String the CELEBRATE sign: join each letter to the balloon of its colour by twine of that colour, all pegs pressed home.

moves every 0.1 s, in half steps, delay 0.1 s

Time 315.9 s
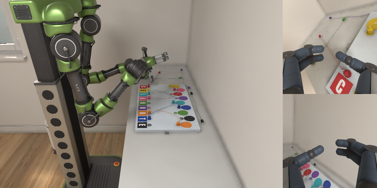C529 R530594528584487553547468418025t500478629i512521630m488521631e428651469 L516662617555539574542564435025t500521629i512479631m488479631e396648573

L512498551527532531500
L512500551527534531500
L512500551527534531500
L512500549526536528500
L512498551526536528500
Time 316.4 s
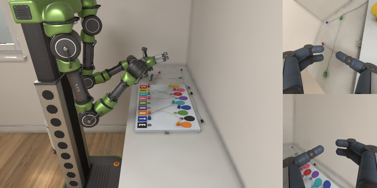C529 R530594528584487553547468418025t500478629i512521630m488521631e428651469 L519662627563538568513581442025t500521629i512479631m488479631e404650571

L512498551526536528500
L514498551526536528500
L514498549524536528500
L514496549524536528500
L512496551524536528500
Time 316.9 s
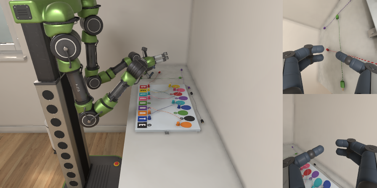C529 R530594528584487553547468418025t500478629i512521630m488521631e428651469 L522662637571541557484589457025t500521629i512479631m488479631e414651573

L512498551524536528500
L512498551523538530500
L512498551521538530500
L514496551521538530500
L514498551521538530500
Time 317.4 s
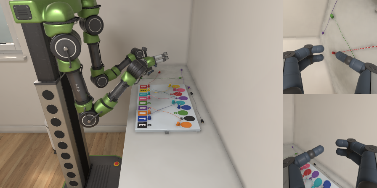C529 R530594528584487553547468418025t500478629i512521630m488521631e428651469 L525662647576547545458588478025t500521629i512479631m488479631e425652579

L514498549521538530500
L514500549521536530500
L514500549519536530500
L514502549517536532500
L514504549517536534500
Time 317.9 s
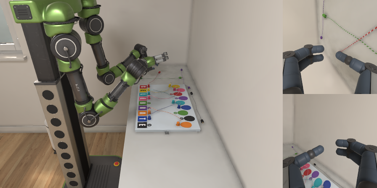C529 R530594528584487553547468418025t500478629i512521630m488521631e427651469 L528662656575557533439579503025t500521629i512479631m488479631e435650588

L514504547515536533500
L514506547513536535500
L512506547513536535500
L512508545511534537500
L512510543509534539500
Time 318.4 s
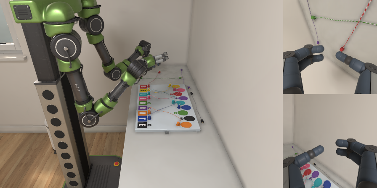C529 R530594528584487553547468418025t500478629i512521630m488521631e427651469 L531664666567571521426561527025t500521629i512479631m488479631e446646597

L514512541506532541500
L515514539504532543500
L513514537504530543500
L513516535502528544500
L511518533502526544500
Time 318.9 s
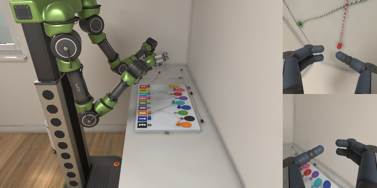C529 R530594528584487553547468418025t500478629i512521630m488521631e427651469 L534668673548587511419538545025t500521629i512479631m488479631e458639607

L511520533500526544500
L511522531500526546500
L513522531498524546500
L514522527498522542500
L510520523499520538500
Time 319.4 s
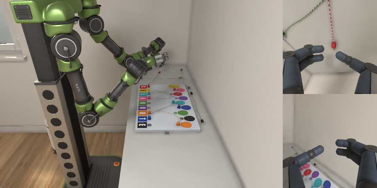C529 R530594528584487553547468418025t500478629i512521630m488521631e427651469 L536673679523597505420516558025t500521629i512479631m488479631e468631613

L506516519499518530500
L503512512500514524500
L501506506501508516500
hold
L498498500
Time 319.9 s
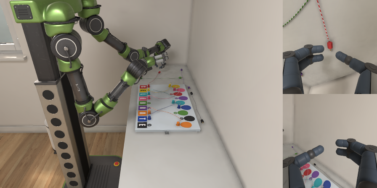C529 R530594528584487553547468418025t500478629i512521630m488521631e427651469 L537676683504600503424501565025t500521629i512479631m488479631e478621618

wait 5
L498496496
hold
hold
hold
hold
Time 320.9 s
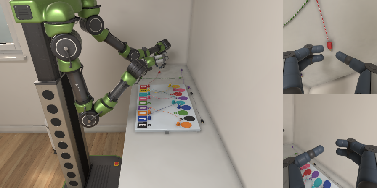C529 R530594528584487553547468418025t500478629i512521630m488521631e427651469 L537676683504600503424501565025t500521629i512479631m488479631e478621618

L498522500500504498500
L500546500500508498500
L500564500
L500566498
L498552498
L498538498
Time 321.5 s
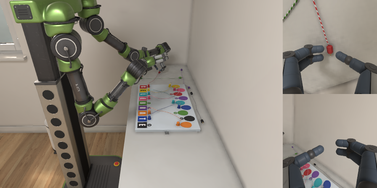C529 R530594528584487553547468418025t500478629i512521630m488521631e427651469 L537684683505600503427502568025t500521629i512479631m488479631e478621618

L498522498
L498514498
hold
hold
hold
